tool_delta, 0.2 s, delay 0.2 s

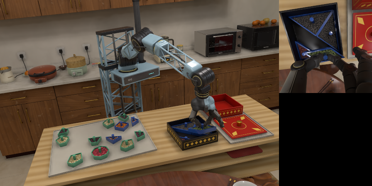R 278 663 1080, 5 99 15, 100 -6 5, 8, tips 0 -18 175, 30 94 176, 0 14 178, -30 94 177. Base. Camera 782, -3 39 92, 100 9 0

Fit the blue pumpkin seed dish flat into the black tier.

R497498520499500501492t500509497i500500500m500488495r500500500 B500500500
